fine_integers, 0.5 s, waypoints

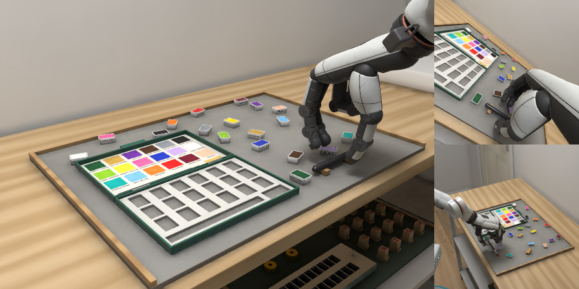R 505 45 54, 5 2 -100, 88 47 5, 45, tips 22 30 177, 33 97 178, 9 96 178, -14 57 94, -30 55 85. Base. Camera -90 353 339, 90 -17 -41, -19 -98 -1
50523,4459,5385,16075,26652,653,4488,2157,3000,17676,3348,9686,17813,854,9551,17810,-1424,5669,9368,-3028,5494,8517,0,0,0

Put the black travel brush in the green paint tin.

50528,4462,5397,16089,26650,669,1869,2218,4498,17527,3299,8725,17715,853,8621,17610,-1428,5723,9218,-3003,5546,8355,0,1,0
